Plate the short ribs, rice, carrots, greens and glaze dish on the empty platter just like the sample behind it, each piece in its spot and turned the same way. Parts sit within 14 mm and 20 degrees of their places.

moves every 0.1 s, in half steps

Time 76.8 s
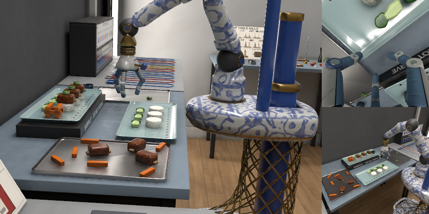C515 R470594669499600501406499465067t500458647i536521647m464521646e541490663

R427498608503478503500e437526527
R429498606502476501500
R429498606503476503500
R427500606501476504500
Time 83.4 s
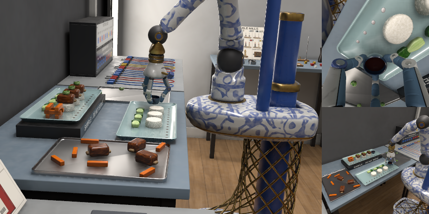C515 R498599663496600505402497480044t500469646i526515646m474515646e561482667

hold
hold
Rt500510497m509492497
hold
R499504498
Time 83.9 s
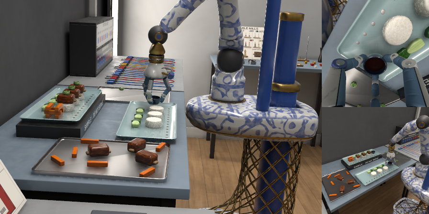C515 R498599662497600505402498480044t500469646i526515646m474515646e561482667

R497510497
R495516497
R498518499
R500516500
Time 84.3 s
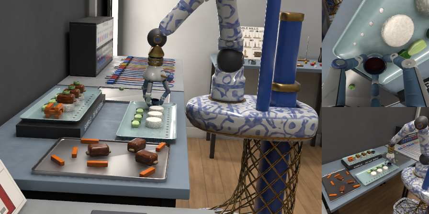C515 R498603662497600505402498480044t500469646i526515646m474515646e559483664

R500514500
R498508501
hold
R500500500
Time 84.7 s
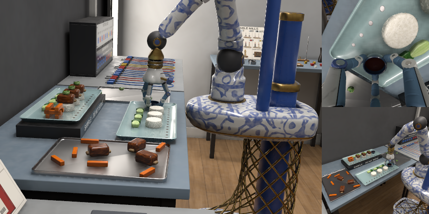C515 R498605662497600505402498480044t500469646i526515646m474515646e557484663

hold
hold
Rt500505498i495496498m505496498
Rt500500499i500500501m501500500
Rt500499500i501500500m499500500
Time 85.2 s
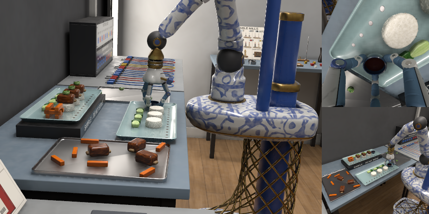C515 R498605662497600505402498480046t500468646i526515646m473515646e557484663

Rt500499500i502501500m499501500
Rt500498501m498501500
Rt500497500i502501500m498501500
Rt500495500i505503500m495503500
hold
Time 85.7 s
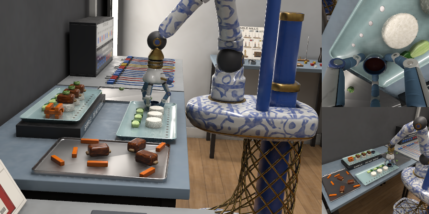C515 R498605662497600505402498480055t500463646i530517646m470517646e557484663

hold
hold
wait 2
R500496500
R500488500
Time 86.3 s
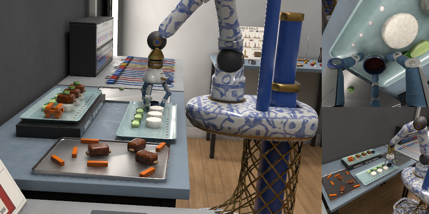C515 R498604662497600505402498480059t500462646i533519646m467519646e557484663

R500474500
R501460502
R502458501
R501468502
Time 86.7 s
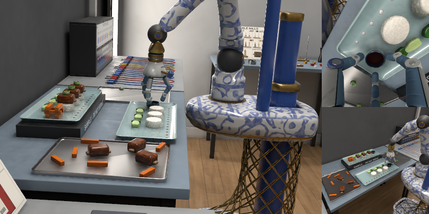C515 R498597662497600505402498480059t500462646i533519646m467519646e561481668

R500482500
hold
R500498500
hold
hold
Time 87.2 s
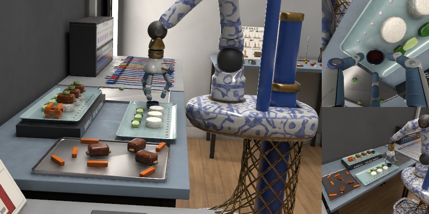C515 R498595662497600505402498480059t500462646i533519646m467519646e562480670

R500488492500504500500t500505500i496498500m505498500
R501478479500510500500t500511500i491495500m509495500
R501478450499522498500t500511500i490495500m510494500
R499482419498534499500t500511500i490495500m509494500e509514454
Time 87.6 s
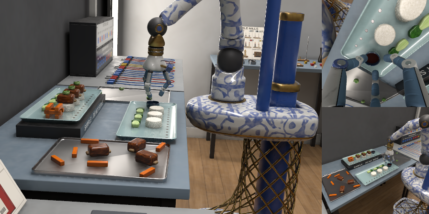C515 R498591655498600505400498491041t500472646i525514646m475514646e564480669

R501490392498546499500t500503499i497498499m504498499
R501496380496554499500t500501500i500499500m501500500
R500500374496556499500t500501500i500499500m501500500
R500500374496556499500t500505499i495497498m506497498
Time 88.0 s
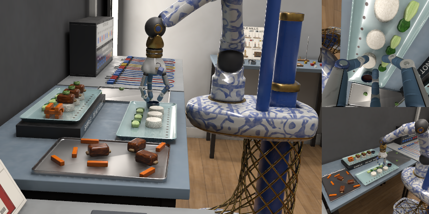C515 R497590629499600503404498529035t500475646i523513646m478513646e565486654

R500500384496550499500t500501500i499500500m501499500
R501500402494542500500t500501500i499500500m501499500e506536443
R500500436494528500500t500503499i496498499m504497499
R500500467496516501500t500499501i501501501m499500501
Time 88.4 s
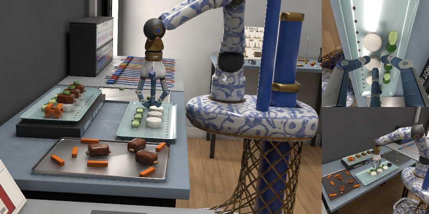C515 R498591612500600501415500553027t500478645i519511645m482510645e566494642

R499500490t500503499i496498499m504498499
Rt500498501i501501501m498502501
hold
hold
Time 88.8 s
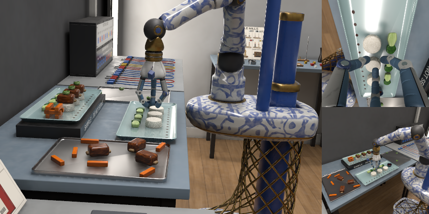C515 R498591611500600500416500555029t500477646i519511646m481511646e566494641

hold
R500498500i501500501
B500502500
B500506500
B500512500
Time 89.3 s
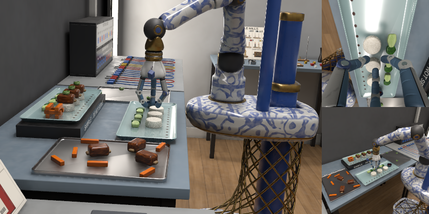C515 R498590609500600500416500554030t500477646i520512647m481512646e566494640

B500516500
B500521500
B499525500
B499529500
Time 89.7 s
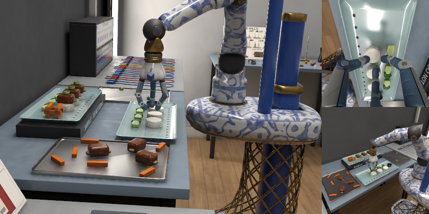C515 R497591600500600500416500554030t500477646i520512647m481512646e566494632

B500532501
B500536501
B500539500
B499542500
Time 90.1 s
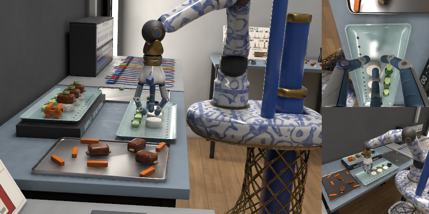C515 R497590584500600500416500554030t500477646i520512647m481512646e565494617

B499544500
B499547500
B500549501
B500549501
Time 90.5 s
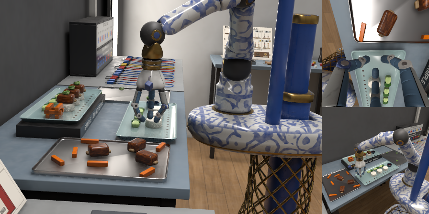C515 R497591564500600500416500554030t500477646i520512647m481512646e565494598

B499550501
R500500500 B499549500
B499550500
B500549500
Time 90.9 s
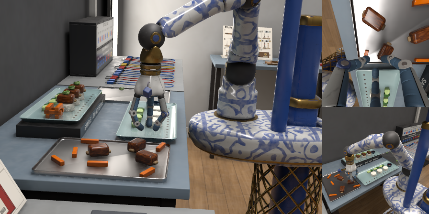C515 R496591543500600500416500554030t500477646i520512647m481512646e565494577

B500548500
B499546501
B499544501
B499541500
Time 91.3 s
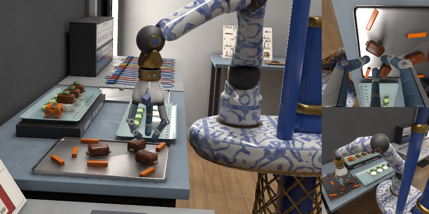C515 R496591524500600500416500554030t500477646i520512647m481512646e564494557

B500538500
B500535500
B500531501
B499527500
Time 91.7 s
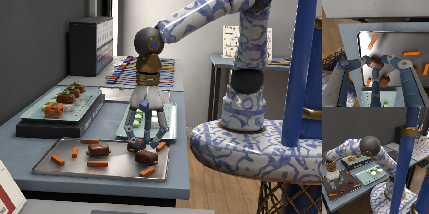C515 R495591510500600500416500554030t500477646i520512647m481512646e564494542

B499523500
B500519500
B500514500
B500509500
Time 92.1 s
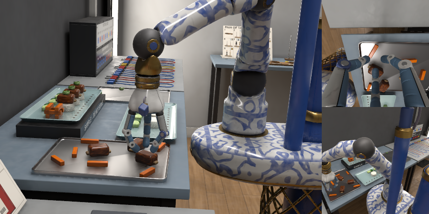C515 R495591503500600500416500554030t500477646i520512647m481512646e564494534

B500505500
hold
hold
hold
hold
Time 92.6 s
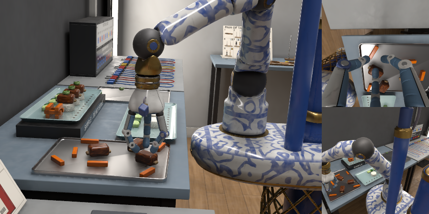C515 R495591502500600500416500554030t500477646i520512647m481512646e564494533

R499516496500502500500
R500532494
R500542494500502500500
R501544498
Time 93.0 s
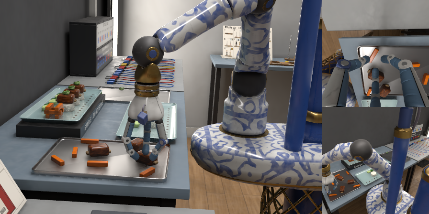C515 R495596501500600500416500555030t500477646i520512647m481512646e562496530

R500544500
R500540500
R499530498
R500520500
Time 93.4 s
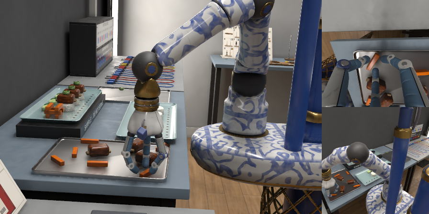C515 R495604501500600500417500555030t500477646i520512647m481512646e560499527

R501510502
hold
hold
hold
Rt500505500i495497499m503498500
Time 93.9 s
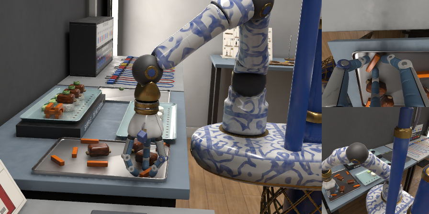C515 R495606501500600500416500555030t500477646i520512647m481512646e560500527

hold
Ri495497500m503498500
Rt500504500i497498500m504498500
Rt500502499i498499499m502499499
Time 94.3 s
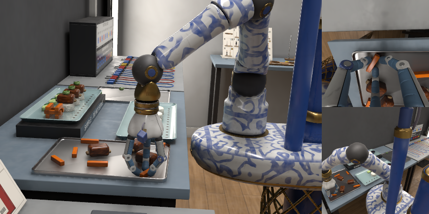C515 R495606501500600500416500555021t500482647i516509647m484510646e560500527

Rt500505498i495497497m506496497
R500496500i494497497
R500488500t500505498i495496498
R499472502t500505498m503497499
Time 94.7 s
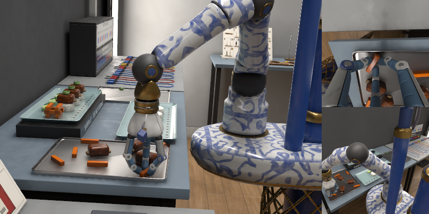C515 R495605501500600500417500555015t500483646i512508645m487508645e560499527

R499452504t500506498i499497499m501497499
R501452518500496500500
R502464539500492500500i499496499m501497499e510476528
R501484566500488500500
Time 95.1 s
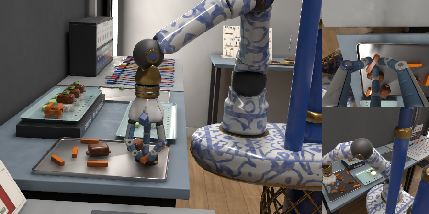C515 R495596505500600500415500553015t500483646i512508645m487508645e562494533

R500494593500482500500
R501498614502478499500
R501500620502476499500
R502500619500476500500
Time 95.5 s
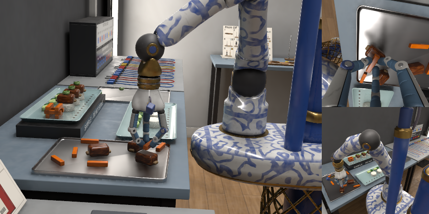C515 R496595527500600500408500540015t500483646i512508645m487508645e561487545

R501500620500476500500i500495499m500497500e492472562
R501500622502476499500
R500500618502476499500
R502500617502478499500
